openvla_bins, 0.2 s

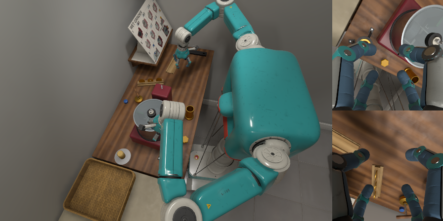R 101 -308 1145, 5 44 90, -57 75 -34, 68, tips 0 -41 123, 41 0 123, 0 41 123, -41 0 123. L -29 86 753, -23 39 89, -86 -51 0, 46, tips 0 30 123, 30 0 123, 0 -30 123, -30 0 123. Base. Camera 1885, -5 -52 -85

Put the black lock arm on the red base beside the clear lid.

144 111 156 136 138 138 137 128 128 128 128 128 128 128 128 128 128 128 128 128 128 128 128 128 128 93 128 128 128 128 128 128 128 128 128 128 128 128 128 128 128
